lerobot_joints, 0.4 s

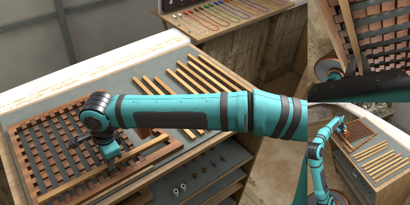R joints -58 4 97 1 78 134, 397 546 62, 0 2 -100, 97 25 0, 17. Camera -143 564 788, 70 -22 -67, -32 -95 -2
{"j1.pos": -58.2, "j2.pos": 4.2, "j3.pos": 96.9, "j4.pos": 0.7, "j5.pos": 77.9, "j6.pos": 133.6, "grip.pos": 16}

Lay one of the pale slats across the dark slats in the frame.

{"j1.pos": -58.2, "j2.pos": 4.3, "j3.pos": 97.3, "j4.pos": 0.2, "j5.pos": 77.9, "j6.pos": 133.8, "grip.pos": 0}
